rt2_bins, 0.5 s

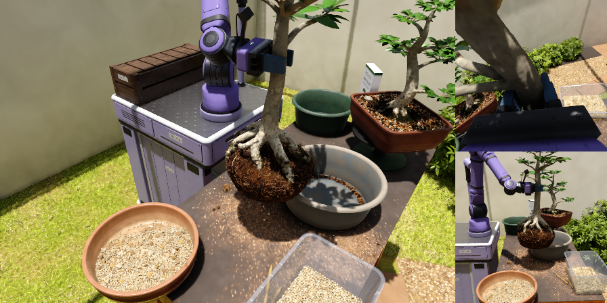R 702 -360 555, 99 17 -5, 16 -98 -11, 35. Camera 1068 -980 788, -54 62 -57, 76 65 -1

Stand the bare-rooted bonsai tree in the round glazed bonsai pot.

0 81 44 120 125 130 71 255
